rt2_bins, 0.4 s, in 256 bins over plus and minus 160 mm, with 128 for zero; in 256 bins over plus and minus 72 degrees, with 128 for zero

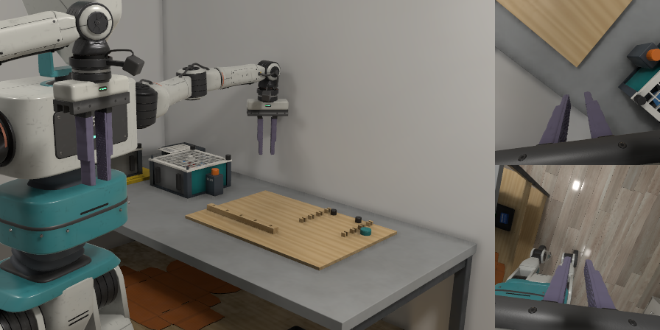R 329 -174 1189, 0 0 -100, 0 -100 0, 26. L 61 834 979, 0 0 -100, -80 -60 0, 27. Base. Camera 1133 -948 1521, -52 81 -27, 84 54 2

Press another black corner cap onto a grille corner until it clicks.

0 128 128 128 128 128 128 203 128 128 128 128 128 128 202 134 128 127
